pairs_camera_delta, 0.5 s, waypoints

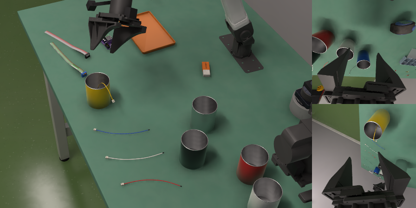R -146 -155 1336, -15 99 8, 61 3 80, 75. L 356 182 1089, -6 74 67, 38 64 -67, 75. Camera 1054, 3 -69 -72

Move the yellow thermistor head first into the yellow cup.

done
